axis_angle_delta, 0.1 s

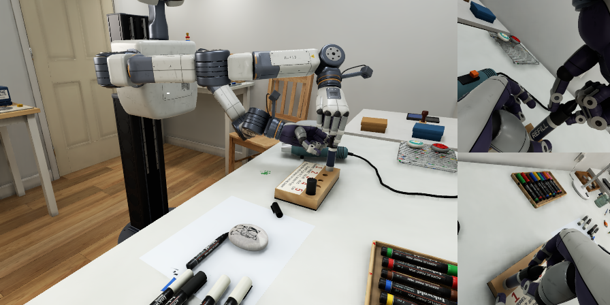R 719 -36 118, 0 0 -100, 47 -88 0, 7, tips 16 32 124, 16 63 125, 7 45 63, -10 43 56, -22 42 51. L 697 -21 82, 85 -40 -35, -43 -90 -1, 34, tips 15 -13 125, 16 -80 125, 6 -43 74, -10 -40 66, -21 -39 59. Base. Camera 881 -791 350, -52 78 -35, 83 55 0

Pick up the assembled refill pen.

right position: -0.1 0.0 2.3; rotation: 0.00 0.00 1.00 2.0; gripper: 0.0; thumb: 0.1 1.6 -0.6; index: 0.3 -1.7 -0.6; middle: 0.0 -0.1 0.1; ring: 0.0 0.0 0.0; little: 0.0 0.0 0.0
left position: -2.9 0.6 1.6; rotation: 0.91 -0.18 -0.38 11.9; thumb: 0.0 0.0 0.0; index: 0.0 0.0 0.0; middle: 0.0 0.0 0.0; ring: 0.0 0.0 0.0; little: 0.0 0.0 0.0
base: 0.0 0.0 0.0
